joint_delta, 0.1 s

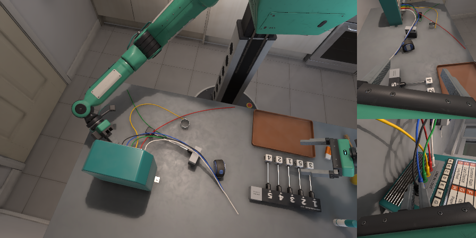R joints -4 39 30 58 100 -83 -26, 452 -627 862, 62 64 -46, 10 51 85, 10. L joints 27 24 -32 99 84 -83 101, 520 44 1008, -17 -79 -59, -90 37 -24, 110. Torso joints 798. Base. Camera 690 -405 1662, -42 3 -91, 0 100 3

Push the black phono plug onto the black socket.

R497499501503501499501490 L499501500501500500500500 B500500500
